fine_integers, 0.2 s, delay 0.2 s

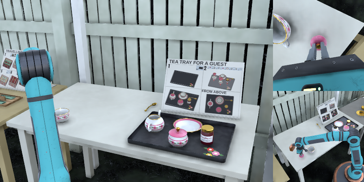R 268 669 68, 0 0 -100, -87 50 0, 15. Camera -222 -854 720, 57 74 -36, 78 -62 -4
26805,66916,6764,-15670,27198,52,1535

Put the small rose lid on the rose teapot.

31876,59527,13509,-15666,27201,42,963
